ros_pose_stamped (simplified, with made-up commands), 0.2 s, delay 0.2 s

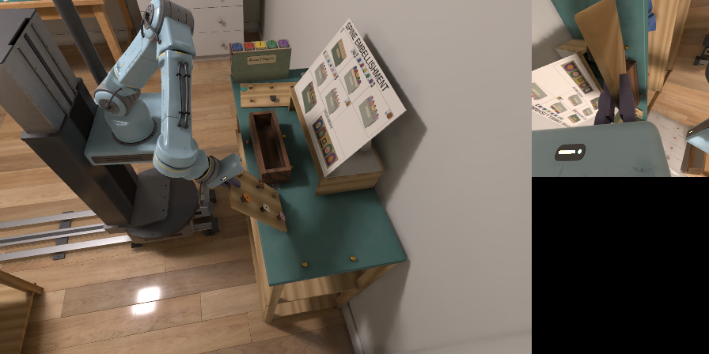R 435 -414 1005, 58 5 -81, -81 -7 -59, 7. Base. Camera 459 -832 1670, 8 55 -83, 99 -9 4
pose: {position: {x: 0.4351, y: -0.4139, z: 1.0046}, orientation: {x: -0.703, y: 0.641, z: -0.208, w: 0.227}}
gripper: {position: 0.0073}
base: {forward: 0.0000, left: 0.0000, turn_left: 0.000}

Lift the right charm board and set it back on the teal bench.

pose: {position: {x: 0.4148, y: -0.4160, z: 1.0061}, orientation: {x: -0.702, y: 0.641, z: -0.209, w: 0.229}}
gripper: {position: 0.0003}
base: {forward: 0.0001, left: 0.0000, turn_left: 0.000}
